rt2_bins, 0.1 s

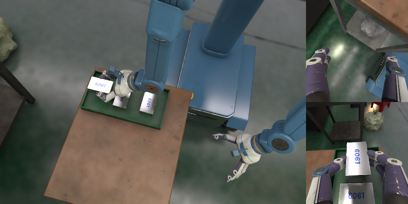R 459 -445 69, 1 -76 -65, -100 0 -1, 43, tips 0 -30 145, 12 31 146, -12 31 146. L 583 25 25, 18 -38 -91, -86 -51 4, 126, tips 0 75 145, 12 -74 147, -12 -74 147. Camera 805 -241 864, -39 -2 -92, -24 97 8

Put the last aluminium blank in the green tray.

0 128 128 125 127 128 127 197 128 128 128 128 128 128 128 128 128 128 128 128 128 128 128 0 128 128 128 128 128 128 128 128 128
